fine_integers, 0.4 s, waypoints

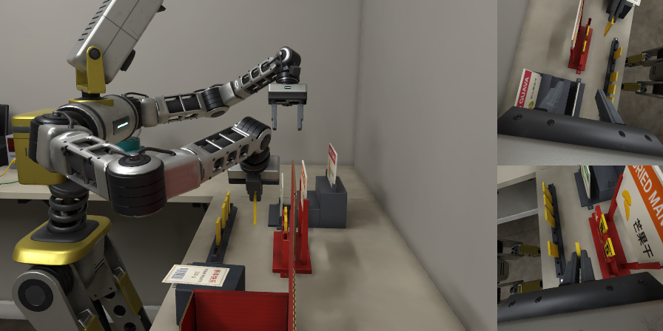R 440 -58 1017, 0 62 -79, 100 -1 0, 5. L 518 217 1144, 0 -46 -89, -100 1 0, 60. Base. Camera 487 -1107 1331, -6 97 -22, 100 6 0
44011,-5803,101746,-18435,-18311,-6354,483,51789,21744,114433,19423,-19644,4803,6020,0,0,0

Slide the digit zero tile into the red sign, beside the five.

50524,-9300,101169,-18472,-18319,-6301,0,51836,21755,114377,19437,-19630,4775,6020,-9,0,2
